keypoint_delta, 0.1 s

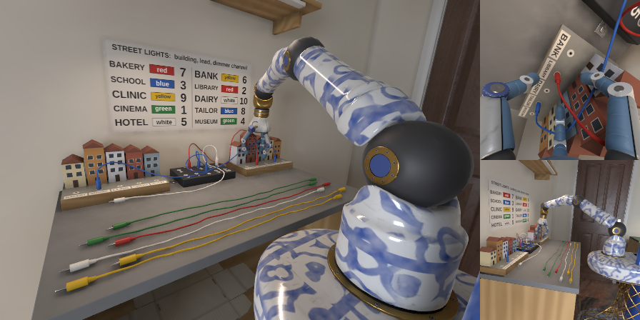R 81 192 906, -3 99 13, -57 -12 81, 73, tips 0 -45 146, 39 22 146, -39 22 146. Base. Camera 279, 1 25 97, 100 -4 0

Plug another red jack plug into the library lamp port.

R489463483491502491491499501t500499501i500500500m499501500 B500500500
